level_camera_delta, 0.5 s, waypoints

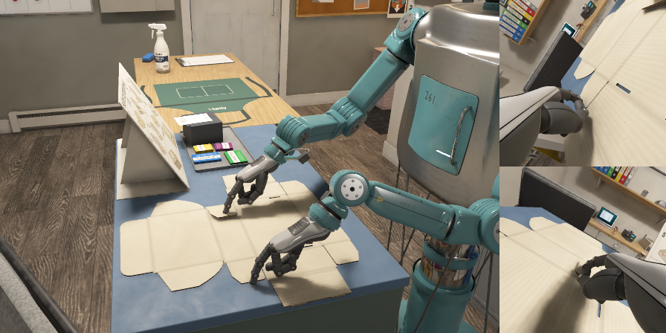R 1 575 905, -6 96 -27, -97 -12 -22, 0, tips 33 78 94, 29 112 120, 5 40 64. L 70 577 645, -5 98 -19, 97 10 24, 0, tips 33 -78 94, 27 -110 121, 5 -41 64. Base. Camera 1430, 0 45 89, 100 0 0

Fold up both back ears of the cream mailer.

R501507500501500497500t500500501i499493503m500500500 L498506510523501505500t500500501i503505502m500500500 B500499500
